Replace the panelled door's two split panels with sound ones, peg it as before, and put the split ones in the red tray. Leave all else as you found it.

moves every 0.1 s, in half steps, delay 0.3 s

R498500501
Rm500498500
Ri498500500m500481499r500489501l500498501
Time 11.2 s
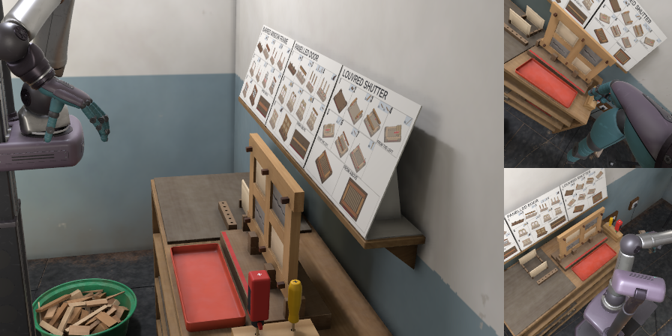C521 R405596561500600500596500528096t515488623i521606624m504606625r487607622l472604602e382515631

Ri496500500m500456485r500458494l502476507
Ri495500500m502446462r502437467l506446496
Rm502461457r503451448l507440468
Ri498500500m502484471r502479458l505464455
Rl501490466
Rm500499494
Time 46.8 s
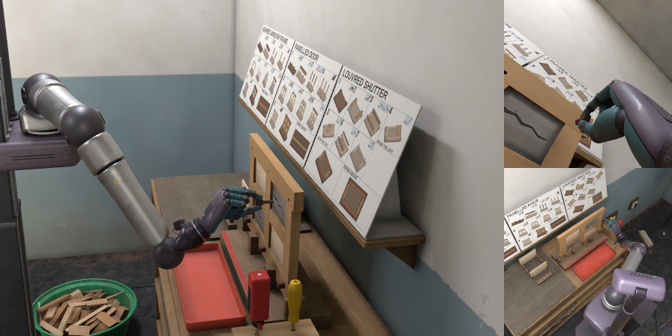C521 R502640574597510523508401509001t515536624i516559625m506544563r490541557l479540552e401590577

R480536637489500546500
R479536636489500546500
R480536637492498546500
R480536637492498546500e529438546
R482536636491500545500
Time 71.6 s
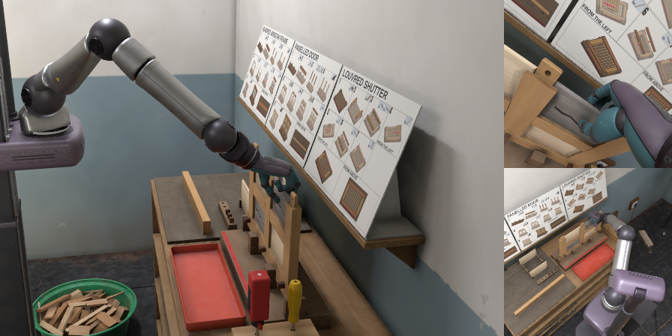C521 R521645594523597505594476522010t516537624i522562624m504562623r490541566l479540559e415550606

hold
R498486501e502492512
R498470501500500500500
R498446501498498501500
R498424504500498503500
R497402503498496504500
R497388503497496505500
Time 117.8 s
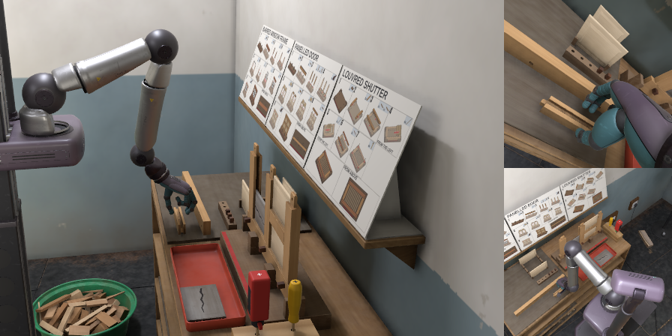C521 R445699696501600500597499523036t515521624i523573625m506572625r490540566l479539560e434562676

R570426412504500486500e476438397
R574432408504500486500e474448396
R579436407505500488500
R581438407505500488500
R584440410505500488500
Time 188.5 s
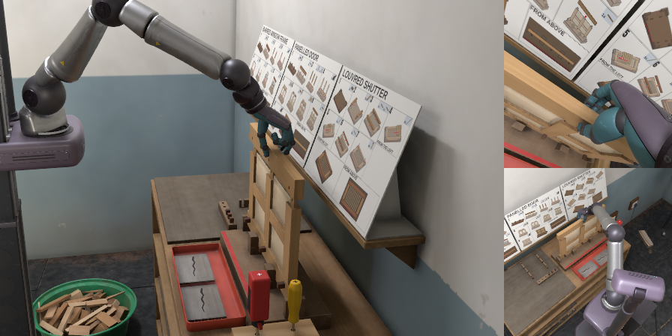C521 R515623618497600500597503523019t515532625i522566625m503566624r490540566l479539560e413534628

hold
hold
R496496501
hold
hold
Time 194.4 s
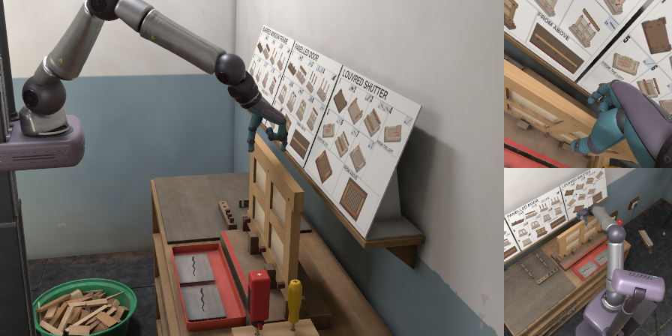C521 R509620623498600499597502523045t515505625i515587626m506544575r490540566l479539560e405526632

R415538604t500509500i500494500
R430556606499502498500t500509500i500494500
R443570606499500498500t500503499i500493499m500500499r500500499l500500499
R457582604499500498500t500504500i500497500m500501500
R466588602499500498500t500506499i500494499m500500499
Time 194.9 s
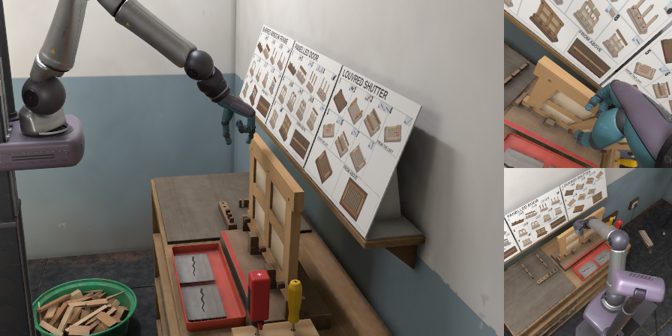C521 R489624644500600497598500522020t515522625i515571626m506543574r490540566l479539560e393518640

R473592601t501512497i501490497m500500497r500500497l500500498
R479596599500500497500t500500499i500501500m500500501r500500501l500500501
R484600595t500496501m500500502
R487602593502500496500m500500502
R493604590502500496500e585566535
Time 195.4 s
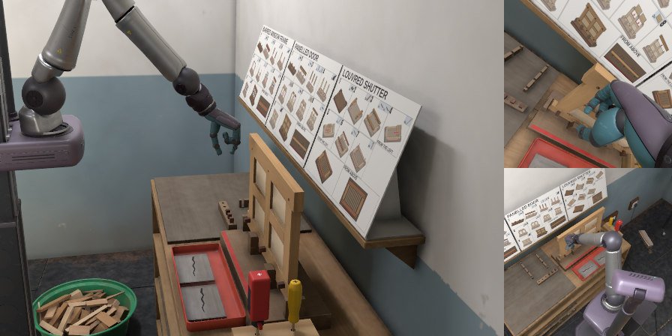C521 R482641664501600497598500522005t516532623i516560624m506543572r490540564l478539558e402521648

R497606589502498496500e588576533
R501608588502498496500e588586533
R503608587505498496500e585594535
R506610581e579600540
R506612579504500499500e570604545
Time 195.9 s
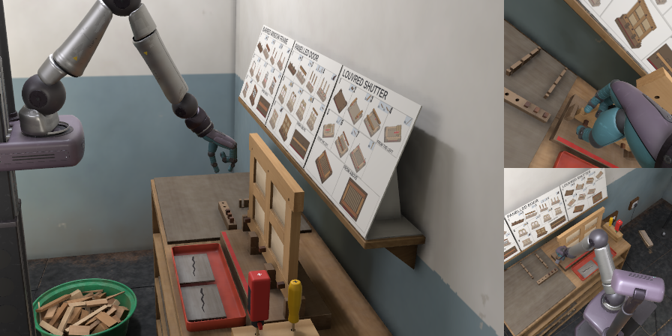C521 R481665685503600498597497523015t515526625i515567625m506544574r490540566l478539560e419535656

R508614572503500503500
R509608563502500506500
R507590549
R504568533501500504500
R501540517
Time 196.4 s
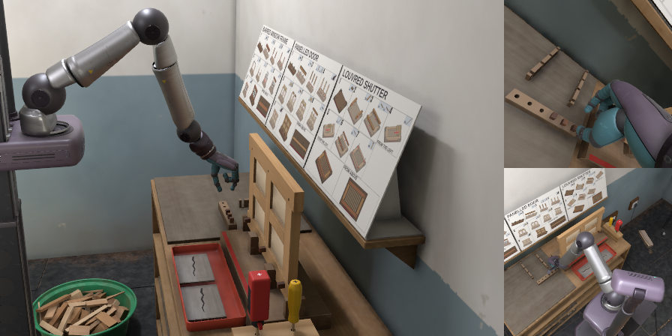C521 R483686700503600500597497523015t515526625i515567625m506544574r490540566l478539560e434556666

hold
hold
hold
hold
hold
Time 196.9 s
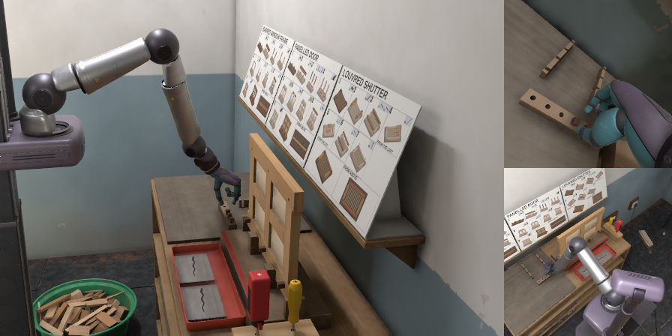C521 R484698706500600500597500523015t515526625i515567625m506544574r490540566l478539560e437564670

hold
R499498496
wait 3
R499510498t500502500i500499500
R499522498t500507499i500495499m500500499r500500499l501500499
R499532498t500501500i499500500m500500499
R499534498500502500500t500505499i500496499l500500499
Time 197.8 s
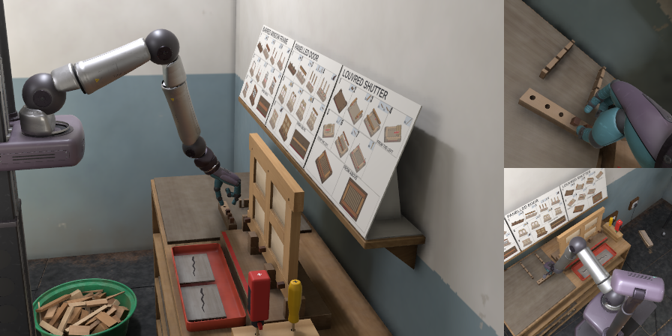C521 R484698706500600500597500523014t515526625i515567625m506544574r490540566l478539560e437565670

R499530498t500499500i500501500m500500501l500500501
R499526498t500504499i500496499m500500499l500500499
R499518498500500500500t500498501i500501501m500500501r500500501l500500501
hold
Rl500500501
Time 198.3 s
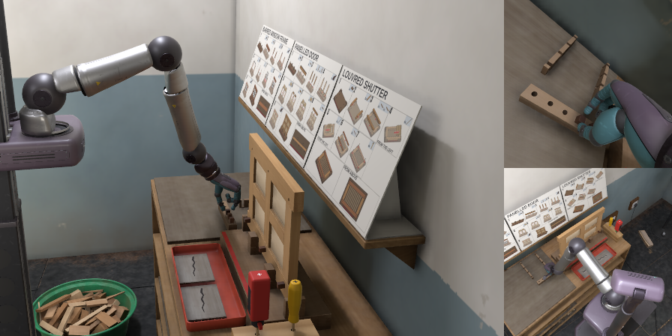C521 R484704706500600500598500522008t515530624i515564625m506543574r490540566l479539560e439571670

Rt500499500
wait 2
Rt500506500i500494500
hold
Rt500506500i501493500
Rt500505500i501493500
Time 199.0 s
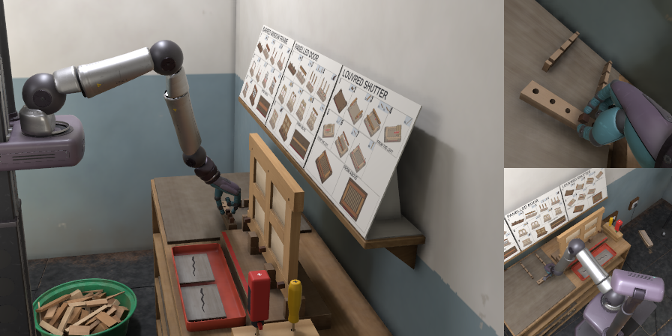C521 R484706706500600500597500522009t515530625i515564626m506543574r490540566l479539560e439572670

Rt500503499i500496499l500500499
Rt501507498i501492497m500500498r500500498l500500498
Rt501512496i502489495m500500497r500500497l501500497
Rt501512496i502489496m500500497
R499490498t501513496i502488496m500500497r500500497l501501497
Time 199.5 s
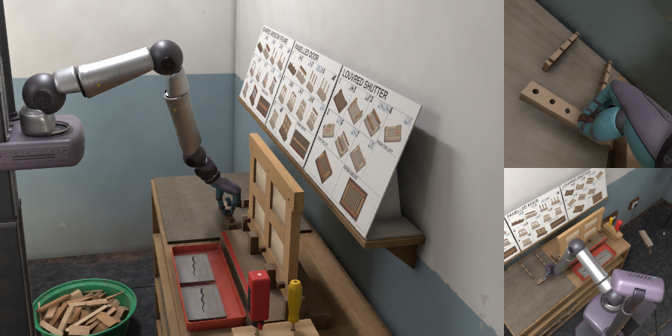C521 R484706706500600500597500522002t515534625i516558626m506543574r490540566l478539559e439572670

R499474498m500500497r500500497
R499458498i502487496m500500497r500500497l500500498
R499448498m500500497r500500497l500500498
R498436491502500499500e483446486
R500418479502498493500m500500497r500500497l500501498
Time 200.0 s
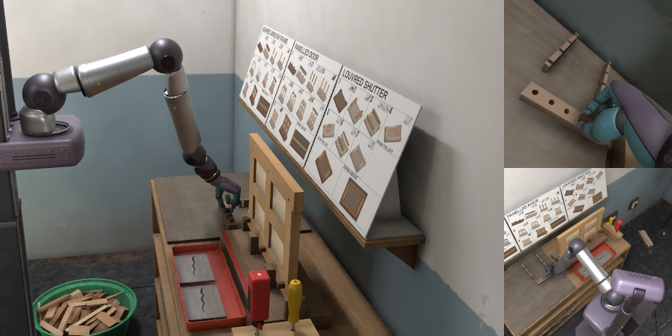C521 R484703706500600500598500522001t515535624i516558626m506544569r491540561l479540555e438569670

R501406452505498485500
R504404421508498475500m500500497r499501498l500501498
R504414394510500468500
R506430377511502464500
R506442369512502461500m500501498r500502499l500501499e483498344
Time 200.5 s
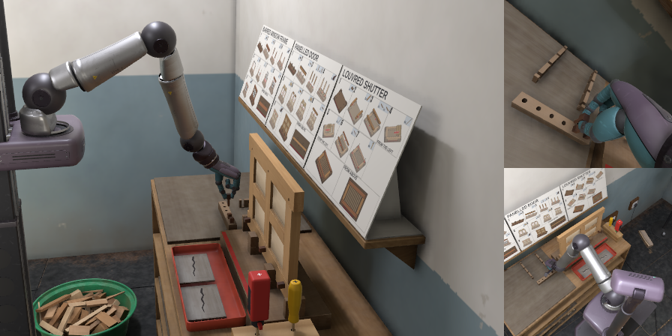C521 R484686700507600502597492523001t515535625i516558626m507544565r490540557l479541552e434556661

R507448366510502460500
R505450364509502458500
R504452363509502458500
R504454363509502458500
R506454361509502458500
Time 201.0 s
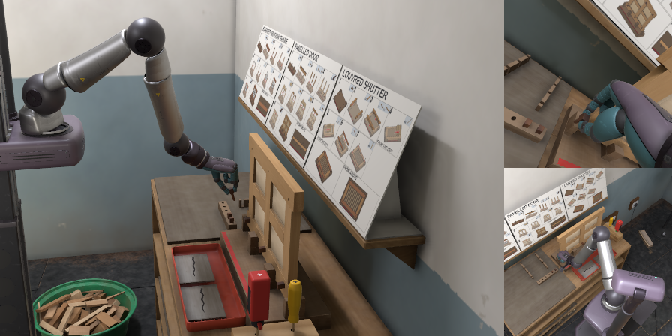C521 R487673673534594508591465520001t515535625i516558626m507545563r490542556l478542551e430553631

R507456363508502457500
R508456362508502457500e451530400
R511458362508500457500
R514458362509500458500
R517458362509498458500
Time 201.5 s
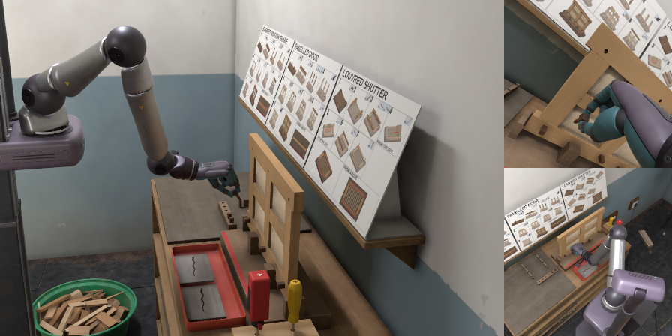C521 R490663645560579512577438516001t515535625i516558626m507545562r490542556l478542551e421557608

R520460363509496458500
R521460364509496455500
R521460364509496455500
R522460366511496457500
R525462366511496457500
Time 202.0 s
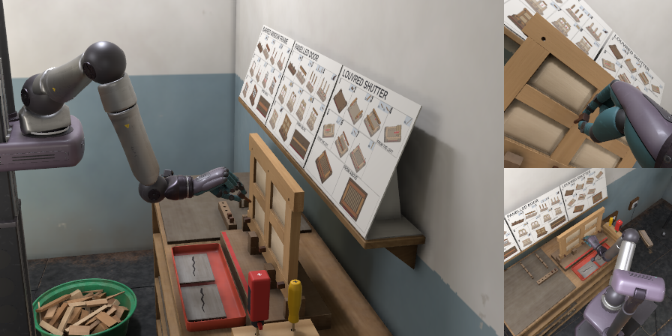C521 R496653614583553518552415512001t515535625i516558626m507545562r490542556l478542551e413565593

R526462367511496457500e478584456
R526460367511496457500
R529460370509498458500
R534460377510500460500t503513496r500501500
R535462396509502464500
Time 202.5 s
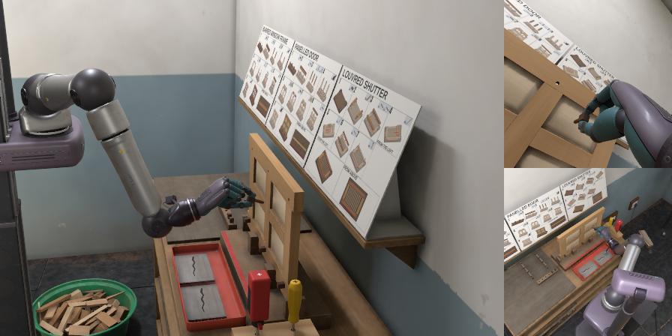C521 R502645589593527524527404507001t515535625i516558626m507545562r490542556l478542551e408580583

R532466420508506472500
R523474449504506480500
hold
hold
R499496498
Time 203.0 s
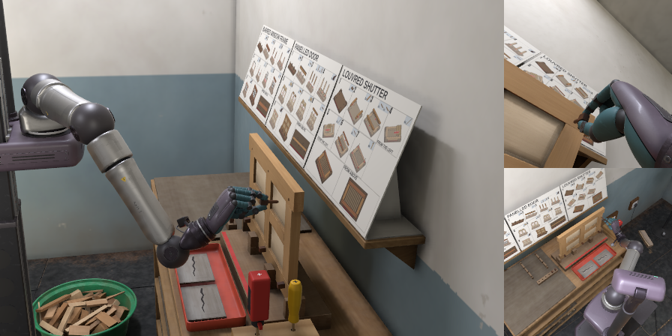C521 R509636567597503524503400501002t516535625i516558626m507545562r490543556l478542551e408597582

hold
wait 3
R498498504t501513496
hold
hold
hold
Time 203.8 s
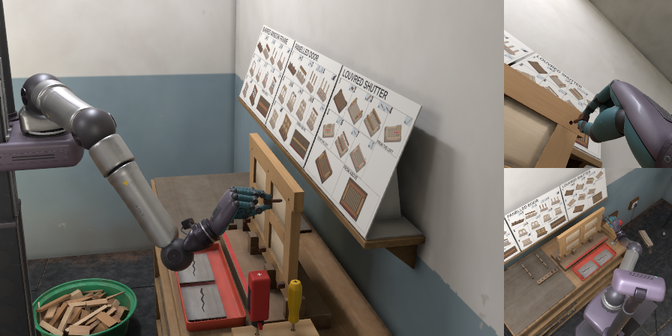C521 R510636567597502523502400501002t516535625i516558626m507545562r490543556l478542551e409599582

R504496505
R511496504
R518496506
R518498506
R518498506
R516498507
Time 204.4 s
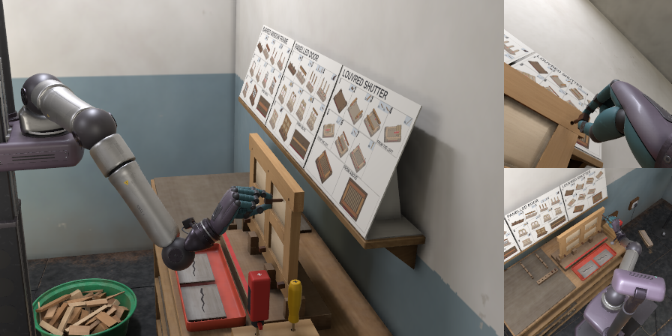C521 R512636567597502523502400501002t516535625i516558626m507545562r490543556l478542551e410599583

R515498505
R515498505
hold
hold
hold
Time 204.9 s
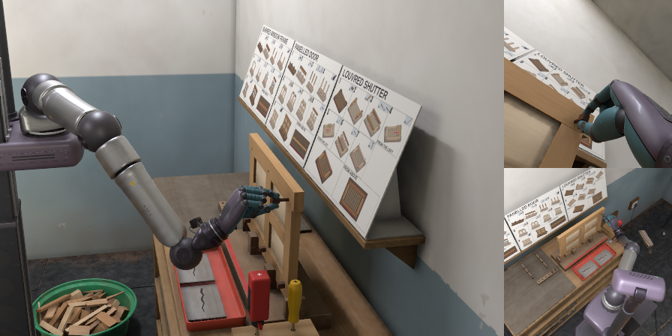C521 R515636568597502523502400501002t516535625i516558626m507545562r490543556l478542551e412602585

hold
R505496503
R514496507
R521498509
R522498507
R521498506
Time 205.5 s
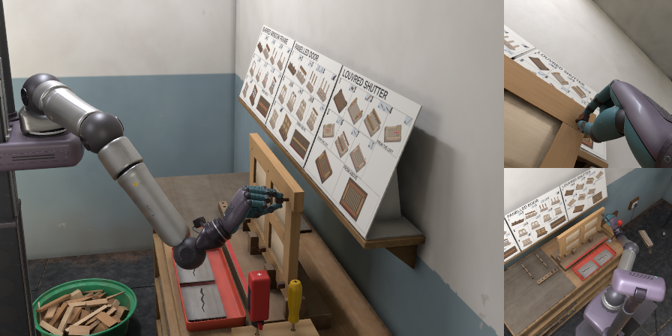C521 R518636569597502523502400501002t516535625i516558626m507545562r490543556l478542551e413602586

R521498506
hold
hold
R500498503
hold
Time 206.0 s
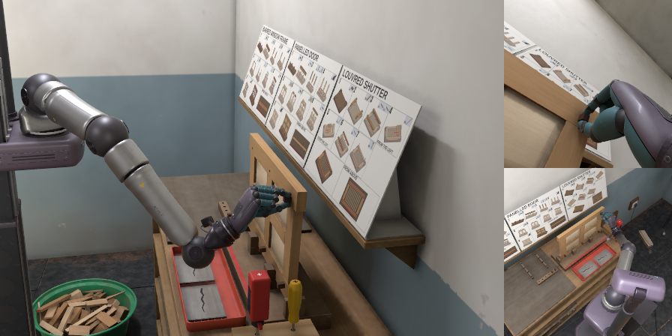C521 R522636570597502523502400501002t516535625i516558626m507545562r490543556l478542551e415606588

hold
Rt500506498i501493498
Rt501500500i500499500
R496498501t500498500i500502500
Rt500496500i499504500
Rt500490500i499511499m500500502r500499502l500499501
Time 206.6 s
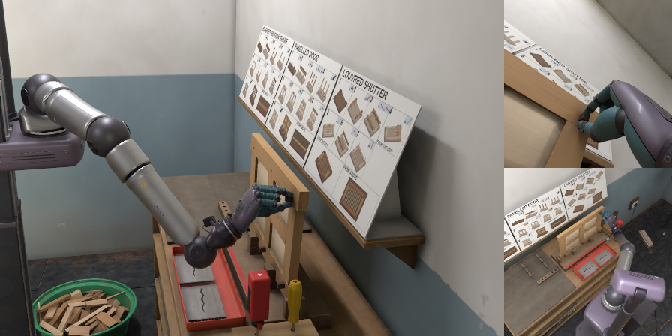C521 R523636570597502523502400501002t516534625i516559626m507545562r490543556l478542551e415606588

Rt499489500i499509499m500497504r500500504l501497503
Rt500491499i500505499m500500505r500499504l500499504
Rt499494499m500500504r500497504l500499503
Rm500500507r500498504l500499505
Rt500499500i500499500r500499505
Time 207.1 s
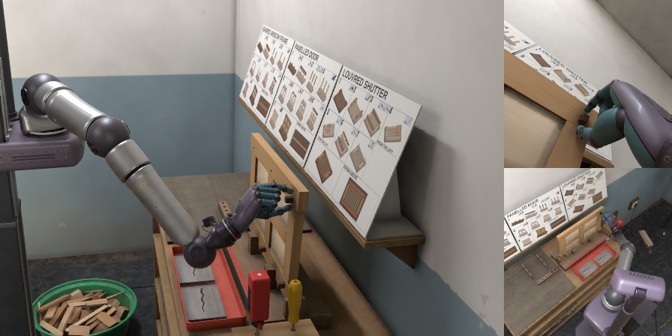C521 R523636570597502523502400501018t515523624i515569625m507543566r490542560l478540554e415606588

R486498499m500500505l501500504
R469498495t500502500
R442502500498500501500t500504500e470464471
R417510513495498507500t500504500e459444461
R409522541495498515500
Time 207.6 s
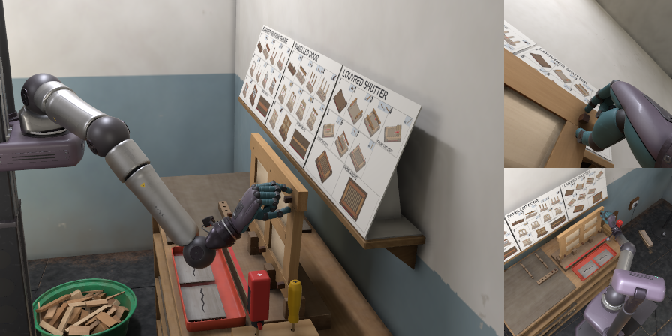C521 R521636570597502523502400501019t515521624i515568625m507543574r490540566l479539559e415605587

R416534571491496526500t500502501
R434540598490496535500
R451544615488498539500
R461546625488498542500
R468546629488500544500
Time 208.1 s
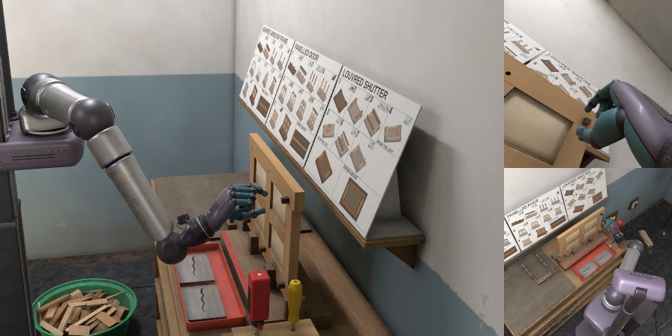C521 R505642578596515523514401505015t515525624i515568625m507543574r490540566l479539560e408589582

R470546628489498546500e516426534
R470546628489500546500
R471546627488500544500
R473546628488500544500
R473548628489500543500
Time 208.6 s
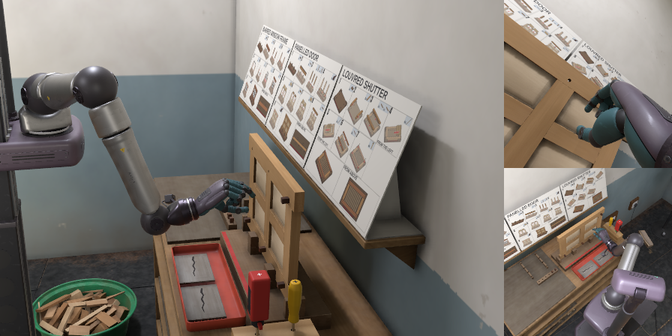C521 R498653604587545521544411512015t515526625i515568625m507543574r490540566l479539560e411573588

R475548629491500545500
R478548629491500545500
R481548629491500545500
R484548629491500542500
R487550629491500542500
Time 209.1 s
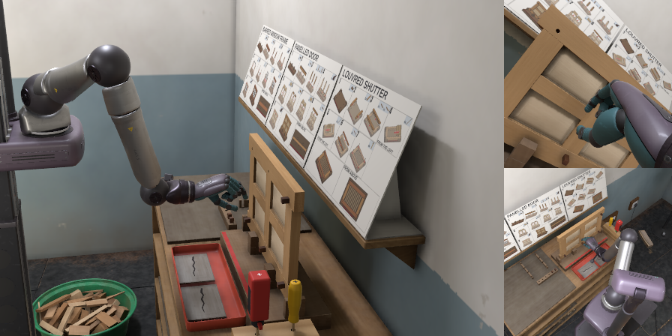C521 R493664630568572516569430518015t515526625i515568625m507543574r490540566l479539560e418563599

R489550630491500542500
R491552628491500542500e547490602
R492552630491502542500e545490611
R493552627492502541500
R494550629492502541500
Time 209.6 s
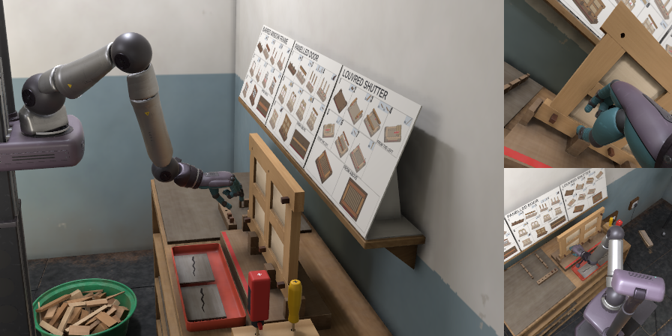C521 R489677659541591510588458522015t515526625i515568625m507543574r490540566l479539560e428559618

R494552629492500541500
R493554624491500539500
R492558617491500536500
R490556600491500529500
R491548576491500521500
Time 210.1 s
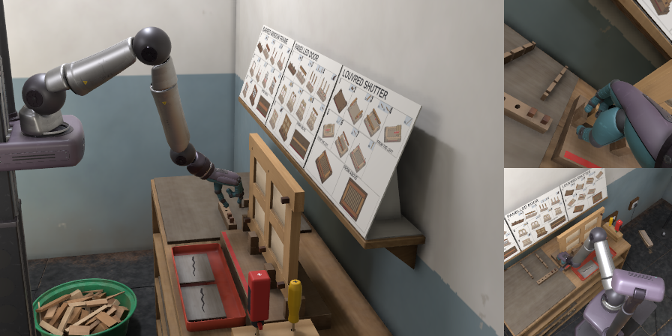C521 R488688683515599505596484522015t515526625i515568625m507543574r490540566l479539560e436559645

R492534549495500512500
hold
hold
hold
hold
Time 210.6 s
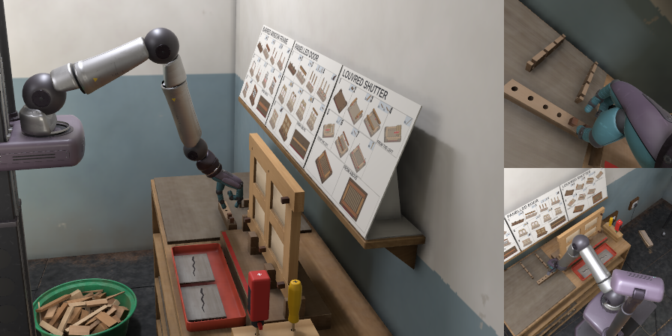C521 R485698698500600500597500523015t515526625i515568625m507543574r490540566l479539560e437563666

hold
hold
R500500497
R499500496
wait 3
R499510498t500503500i500497500
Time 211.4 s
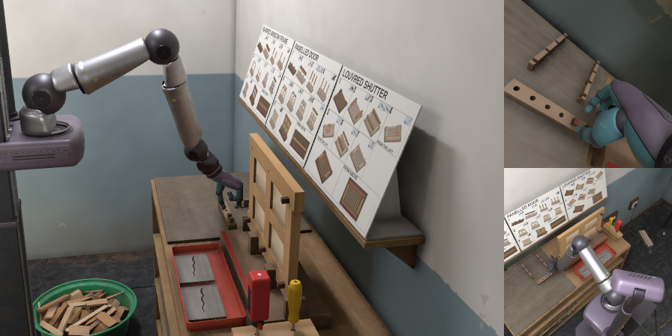C521 R486698698500600500597500523015t515526625i515568625m507543574r490540566l479539560e437564666

R499520498t500505499m499500499l500500499
R499530498t500502500m499500500l500499500
R499534498t500504499i500497499
R499532498t500499500i500501500
R499528498i500500501
Rl500501500
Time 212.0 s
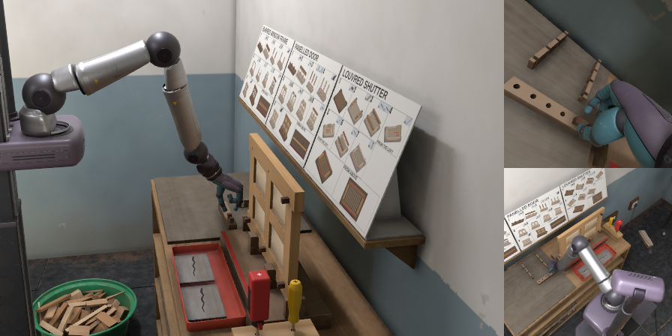C521 R486701698500600500597500523010t515529624i515565625m506543574r490540566l479539560e438568666

hold
hold
hold
Rt500505500i500493499
hold
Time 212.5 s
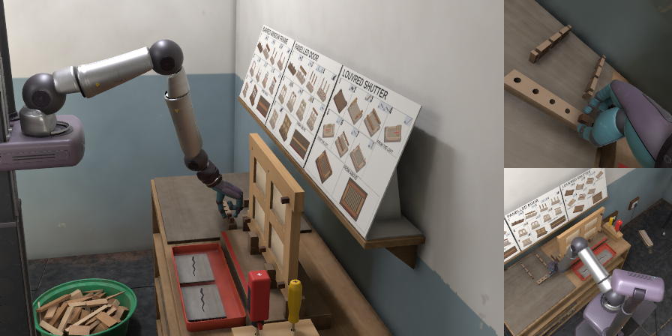C521 R486706698500600500597500523011t515529624i516565626m506543574r490540566l479539560e440571666

Ri500494500
Rt500504500i501496500
Rt500501500i500499500
Rt501505499i501495498m500500499r500500499l500500499
Rt501509497i501491496m501500497r500500497l500500497
Rt501511496i502489496l501500497
